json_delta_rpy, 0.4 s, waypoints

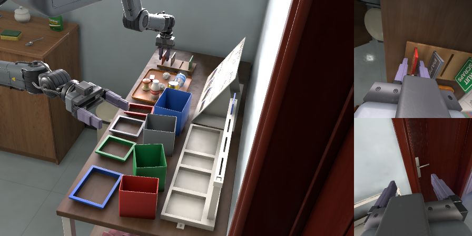R 438 -246 1195, 100 0 -4, 0 -100 0, 94. L -38 710 819, 0 0 -100, 94 33 0, 29. Base. Camera 994 -856 1797, -40 70 -59, 83 56 9

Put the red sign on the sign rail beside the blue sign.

{"left": {"position": {"x": -0.1, "y": 0.1, "z": -2.5}, "rotation": {"roll": 0.1, "pitch": 0.0, "yaw": 0.0}, "grip": 0.00}}
